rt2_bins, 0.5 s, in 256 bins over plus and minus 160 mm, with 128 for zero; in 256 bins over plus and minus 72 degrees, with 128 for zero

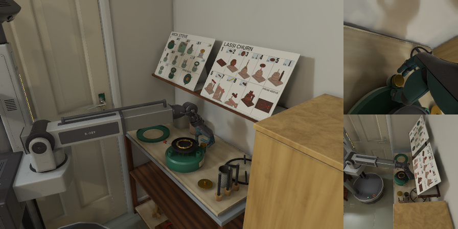R 822 -23 90, -16 6 -99, 91 -39 -17, 44, tips 15 18 122, 23 77 123, 6 77 123, -9 31 78, -18 32 70. Base. Camera 290 -1097 845, 28 86 -43, 95 -33 -3

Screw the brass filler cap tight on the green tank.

0 129 128 129 128 128 191 133 128 128 128 128 128 128 128 128 128 128 128 128 128 128 128 128 128 128
